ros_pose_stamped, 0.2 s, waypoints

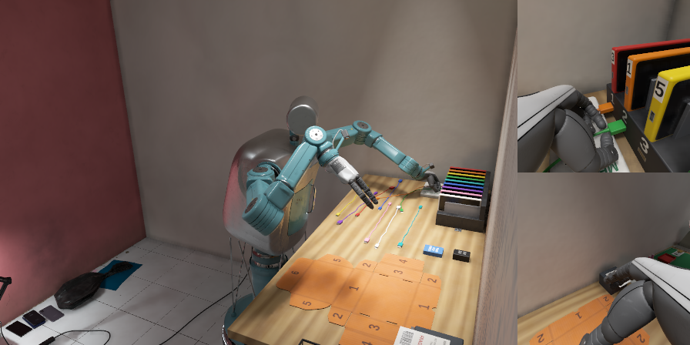R 505 -297 313, 51 35 -79, 57 -83 0, 96, tips 15 -12 123, 21 106 124, 4 106 125. L 622 562 14, 62 0 -79, 0 -100 0, 2, tips 18 -34 106, 18 -59 108, 6 -43 73. Base. Camera 808 -1430 804, -47 81 -34, 87 49 -5
right_pose: {position: {x: 0.5048, y: -0.2975, z: 0.3130}, orientation: {x: -0.903, y: -0.279, z: -0.311, w: 0.097}}
right_gripper: {position: 0.0960}
right_thumb: {thumb_x: 0.0150, thumb_y: -0.0120, thumb_z: 0.1231}
right_index: {index_x: 0.0212, index_y: 0.1057, index_z: 0.1242}
right_middle: {middle_x: 0.0041, middle_y: 0.1064, middle_z: 0.1253}
left_pose: {position: {x: 0.6222, y: 0.5620, z: 0.0136}, orientation: {x: 0.945, y: 0.001, z: 0.328, w: 0.000}}
left_gripper: {position: 0.0021}
left_thumb: {thumb_x: 0.0175, thumb_y: -0.0343, thumb_z: 0.1062}
left_index: {index_x: 0.0184, index_y: -0.0595, index_z: 0.1077}
left_middle: {middle_x: 0.0064, middle_y: -0.0434, middle_z: 0.0735}
base: {forward: 0.0000, left: 0.0000, turn_left: 0.000}

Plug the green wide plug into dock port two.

right_pose: {position: {x: 0.5048, y: -0.2975, z: 0.3129}, orientation: {x: -0.903, y: -0.280, z: -0.311, w: 0.097}}
right_index: {index_x: 0.0212, index_y: 0.1056, index_z: 0.1243}
right_middle: {middle_x: 0.0040, middle_y: 0.1063, middle_z: 0.1253}
left_pose: {position: {x: 0.6212, y: 0.5621, z: 0.0139}, orientation: {x: 0.945, y: 0.001, z: 0.328, w: 0.000}}
left_gripper: {position: 0.0059}
left_thumb: {thumb_x: 0.0175, thumb_y: -0.0312, thumb_z: 0.1065}
left_index: {index_x: 0.0181, index_y: -0.0620, index_z: 0.1080}
left_middle: {middle_x: 0.0063, middle_y: -0.0435, middle_z: 0.0741}
base: {forward: 0.0001, left: 0.0001, turn_left: 0.000}
